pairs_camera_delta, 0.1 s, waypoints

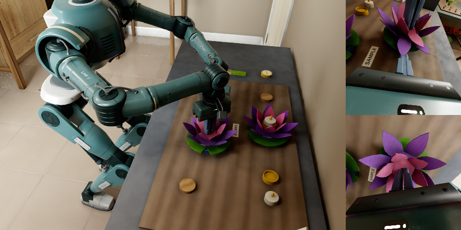R 119 49 956, -1 76 65, -91 27 -32, 5. L 139 6 1049, -17 93 -32, -98 -12 16, 0. Base. Camera 1472, -1 -76 -65

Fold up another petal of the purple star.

R: position x=-1 y=-1 z=-1 rotation rx=+0.0 ry=-0.4 rz=-0.4 grip=-5 | L: position x=-9 y=+2 z=-43 rotation rx=+0.3 ry=-0.7 rz=-0.1 | base forward=+0 left=+0 turn_left=-0.1
